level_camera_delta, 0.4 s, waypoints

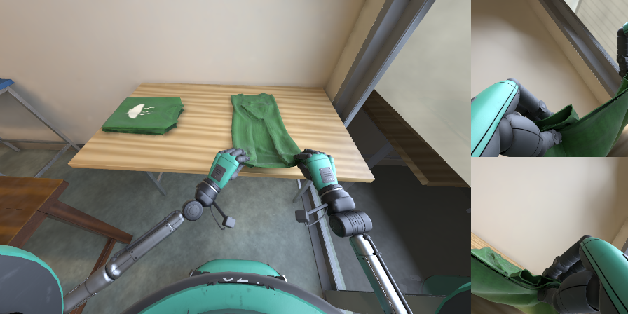R 205 409 321, -15 61 78, -9 -80 60, 0, tips 15 39 126, 21 54 126, 2 50 126, -12 47 121, -27 48 109. L 29 409 321, 54 47 70, -28 88 -39, 0, tips 15 -39 125, 22 -52 126, 4 -51 126, -13 -47 121, -28 -49 110. Base. Head 3 46. Camera 1326, 0 78 63, 100 0 0

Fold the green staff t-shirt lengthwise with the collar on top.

R500498500498500499500t503534485i498482492m503490494r500500500l500501500 L499498501498515501500t506457474i496527486m501514492r500500500l500499500
